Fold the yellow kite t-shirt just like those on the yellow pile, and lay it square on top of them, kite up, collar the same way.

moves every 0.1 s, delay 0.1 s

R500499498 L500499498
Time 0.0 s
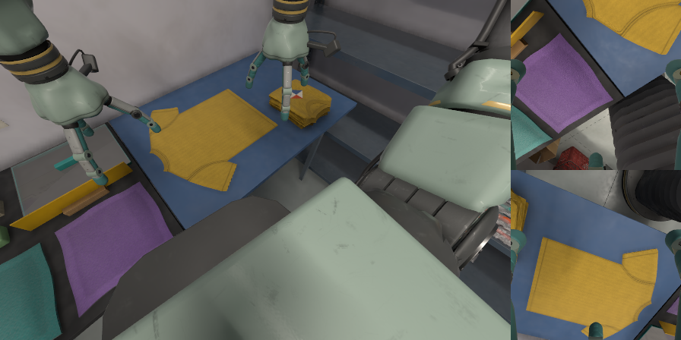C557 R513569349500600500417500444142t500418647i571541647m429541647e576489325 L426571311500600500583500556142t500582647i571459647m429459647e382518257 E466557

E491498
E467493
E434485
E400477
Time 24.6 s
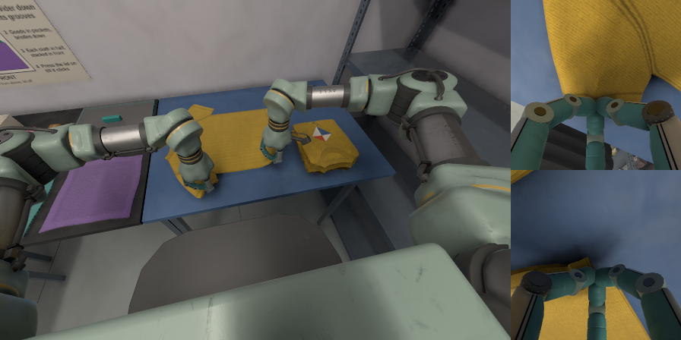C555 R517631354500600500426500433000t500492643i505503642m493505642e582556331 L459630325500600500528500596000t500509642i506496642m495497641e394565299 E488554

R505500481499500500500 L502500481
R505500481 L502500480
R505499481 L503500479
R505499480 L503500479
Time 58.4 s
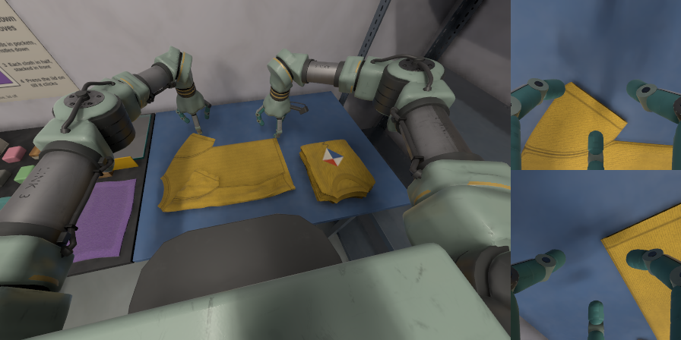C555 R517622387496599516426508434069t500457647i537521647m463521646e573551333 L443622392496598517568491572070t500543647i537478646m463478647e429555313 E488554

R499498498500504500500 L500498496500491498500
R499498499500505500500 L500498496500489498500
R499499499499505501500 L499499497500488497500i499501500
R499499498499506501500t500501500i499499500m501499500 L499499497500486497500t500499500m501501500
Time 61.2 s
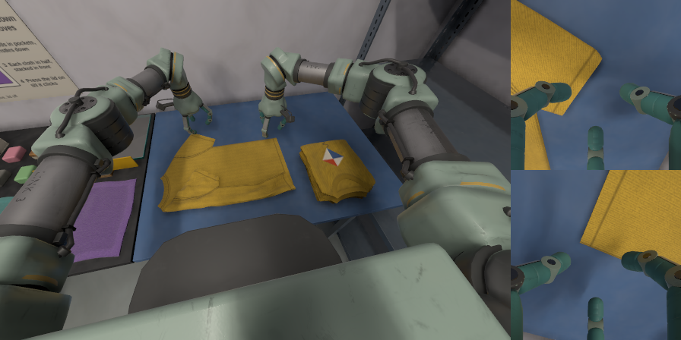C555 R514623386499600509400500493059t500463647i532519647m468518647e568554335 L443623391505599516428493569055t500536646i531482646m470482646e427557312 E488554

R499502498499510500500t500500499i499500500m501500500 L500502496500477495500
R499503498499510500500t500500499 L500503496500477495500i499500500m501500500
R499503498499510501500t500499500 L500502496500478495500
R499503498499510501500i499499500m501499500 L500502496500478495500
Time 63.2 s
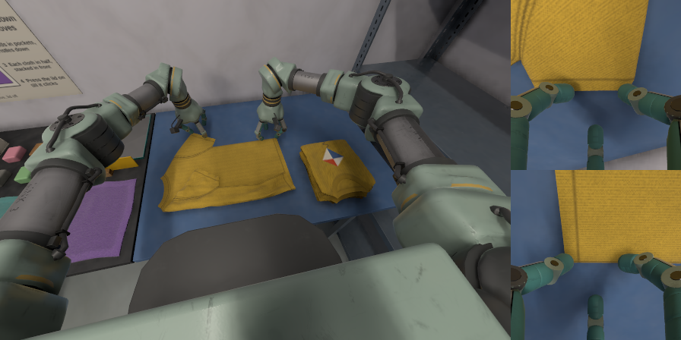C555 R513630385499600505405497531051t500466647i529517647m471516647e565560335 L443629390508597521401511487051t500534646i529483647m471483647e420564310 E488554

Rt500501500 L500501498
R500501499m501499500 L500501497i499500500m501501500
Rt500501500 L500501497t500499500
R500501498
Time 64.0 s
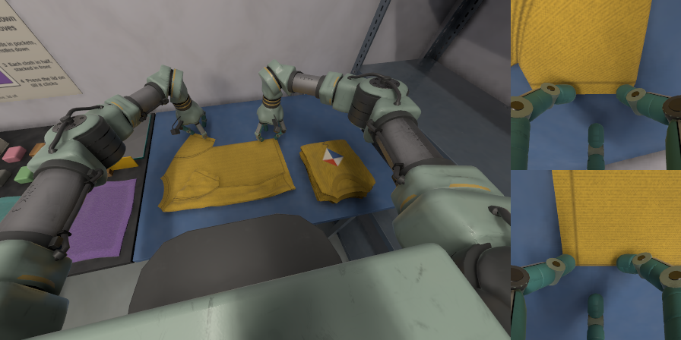C555 R513631385499600505405497531048t500468647i528516647m473516646e564561335 L443631390508597521401511487047t500532646i527484647m473484647e420565310 E488554

hold
hold
hold
L500498498
L500498499
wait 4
R500499499 L500499497
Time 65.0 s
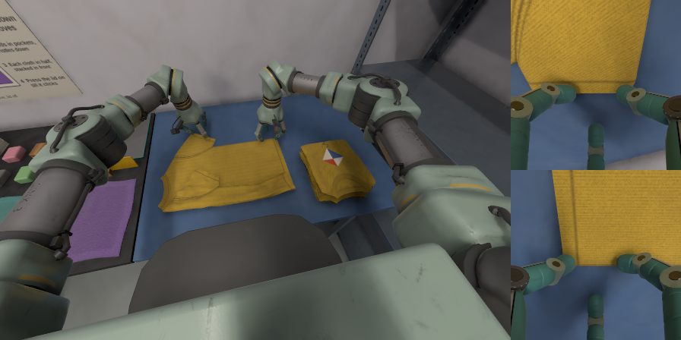C555 R513631385499600505405497531048t500468647i528516647m473516646e564561335 L443631391508597521401511487047t500532646i527484647m473484647e420565310 E488554

R500500499 L500501498
R500502499 L500502498
R500503499 L500503498
R500503499 L501503498
R500503499 L501503498
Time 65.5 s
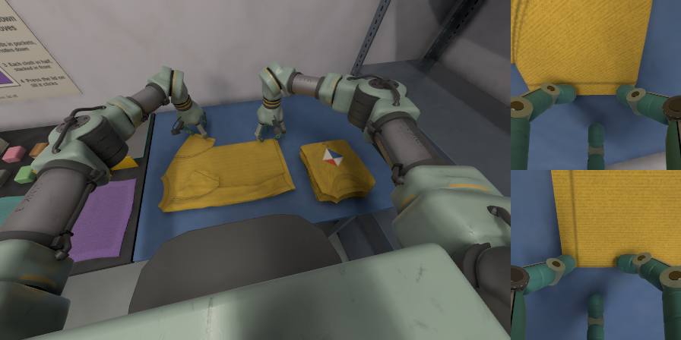C555 R513633386499600505405497531048t500468647i528516647m473516646e564561335 L443632391508597521401511487047t500532646i527484647m473484647e421565310 E488554

R499503499 L501503499
R499503498 L500503499
R500503498 L500504498
R500503499 Li501500500
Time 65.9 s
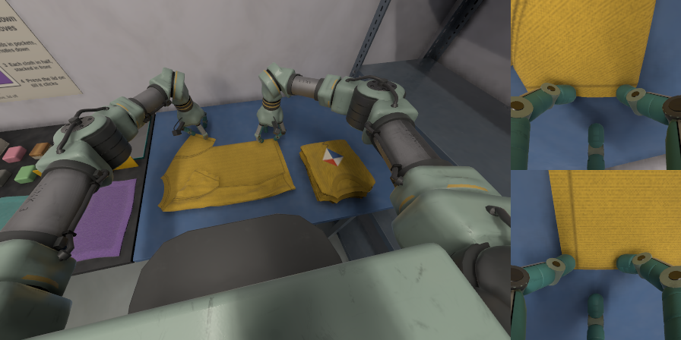C555 R513634386499600505405497531048t500468647i528516647m473516646e564562335 L444633391508597521401511487047t500532646i527484646m473484647e422566310 E488554

R500503499
hold
Li502500501
hold
Lt500501501
hold
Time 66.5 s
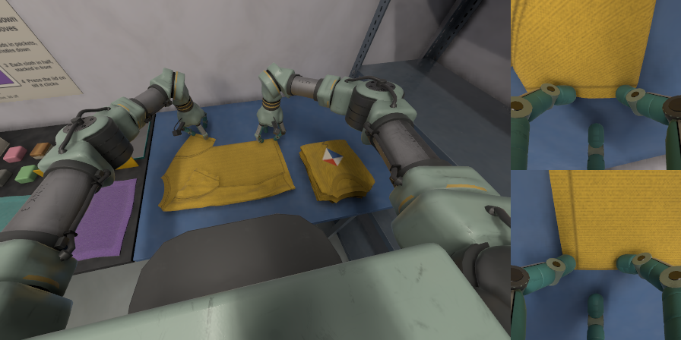C555 R514635388499600505405497532048t500468646i528516646m473516646e565563337 L445634394508597521401511487046t500531646i527484646m473484647e424567313 E488554

Li503500502
hold
Ri499499500
hold
Lt500499500i501501500m501501499
R499503498t500505499i494496498m507496498 Lt500496499i496503499m506503498
Rt500511497i487492495m514492495 L500503497t500492498i490506497m511506497
R498502497t500519493i478487490m523487489 Lt500487495i483510493m517510493
R498501496t500522490i474485485m526485485 L499502496t500482492i478514488m523513488
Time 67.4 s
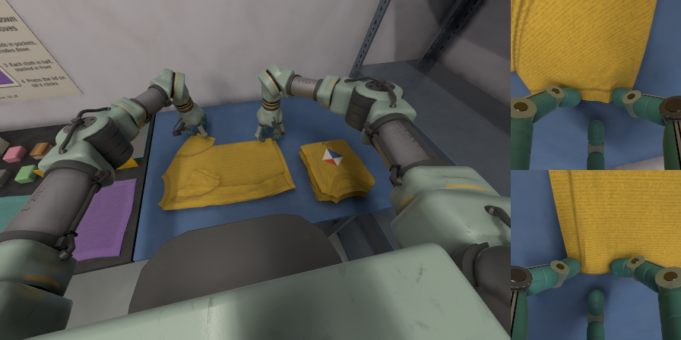C555 R514635388499600505405498532028t500476644i519510643m482510643e565563337 L445634393508597521401511487031t500525645i520488644m480489644e424567313 E488554

R498500496t500515494i482490491m517490491 Lt500485495i482511491m517510491
R499499496t500505500i495497499m505498500 L499499496t500493498i492505497m508504497
R499500496t500501502i499499502m499501503 L500500496t500499502i499500502m501500502
R499502496t500501502i500500503m498502504 L500502496t500500502i501499503m499499503
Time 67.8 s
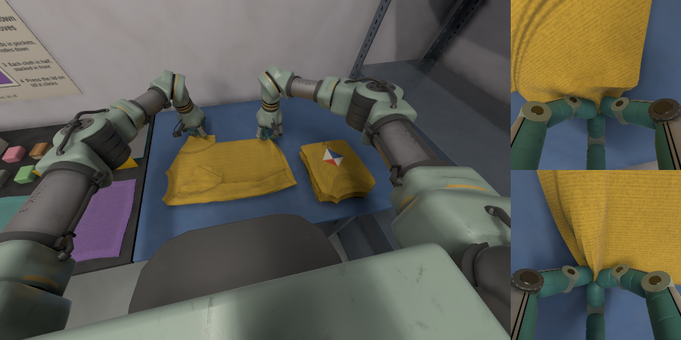C555 R512635385499600505405497531001t500488641i506504639m496502638e564563334 L443634391508597521401511487001t500512641i506497638m494497638e422567310 E488554

R499504497t500502502m499501504 L500503497t500500502i502499503m498498503
R499505497t500503501i499499502 L500504497t500499501i501499502m499499502
R498505497t500500501i502500502m498502502 L500504497t500501502i503499503m498498503
R498504496t500496502i505502503m494503503 L500504496t500504502i506497504m495497503
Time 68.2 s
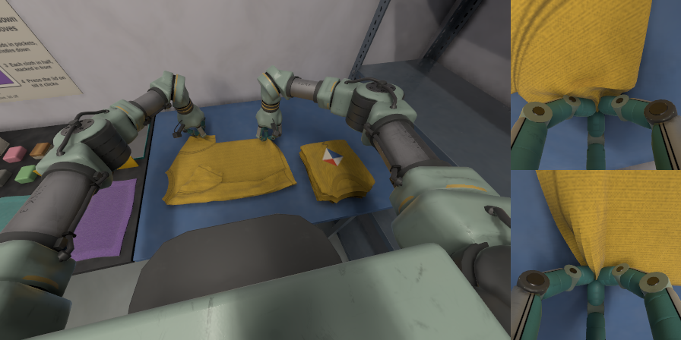C555 R513636387499600506405497532003t500490643i508506643m493504643e565564337 L445635393508597522401511487003t500511642i507495641m492495642e423568312 E488554

R498504496t500492503i508503503m492505503 Lt500507504i509496505m493496504
R498503496t500493504i506502504m495503503 Li508497505m496498503
R499504496i505502503m499501501 L499504495t500502502i503500502m503502499
R499504496t500499501i498498499m506496497 Lt500497499i496504498m512507494
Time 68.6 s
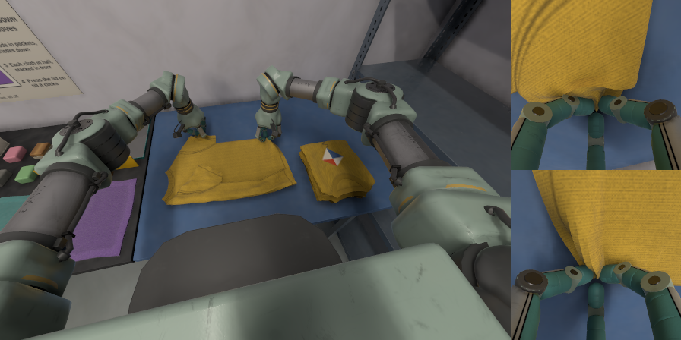C555 R513635386499600506405497531011t500488644i510506644m486508646e565564337 L445635393508597522401511487009t500512643i508494643m486492646e422568312 E488554

R499504495t500507497i489493494m515491491 L499505495t500490495i488509492m520511487
Rt500514493i481489487m522487485 L499504495t500484491i481513485m523513482
R498502496t500518490i477486482m523487482 Lt500483490i480514483m522513482
R498502496t500518489i478485481m521487482 L499504495i480514483
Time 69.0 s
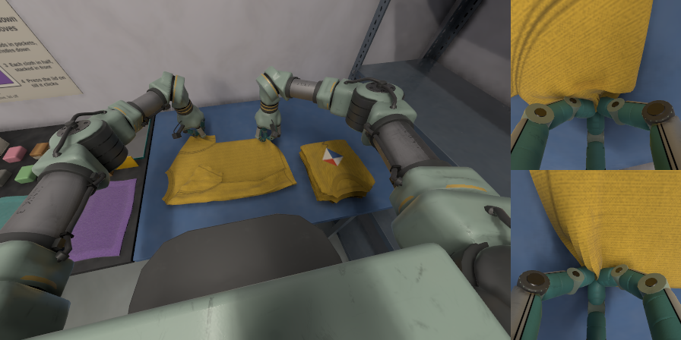C555 R512636386499600505405497531000t500491643i506506643m495504642e565564337 L445635392508597522401511487000t500509642i505494641m494496642e421568312 E488554

R498503496m522487482 Li480515483m522513481
hold
R499502496
L499503496
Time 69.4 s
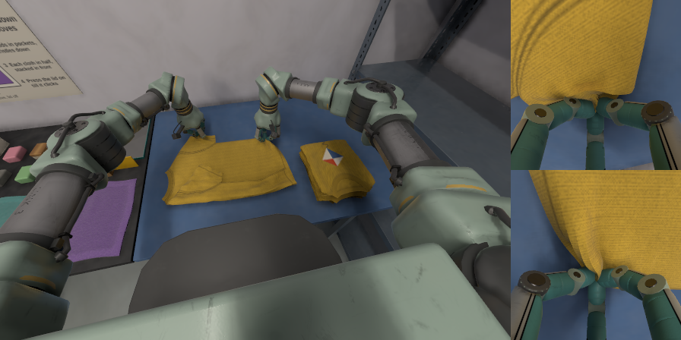C555 R512636385499600505405497532000t500491643i505506642m495504642e565564337 L445635391508597522401511487000t500508642i505494641m494496642e420568311 E488554

R500503497
R500503498 L499504496
hold
hold
R500502498 Lt500484490
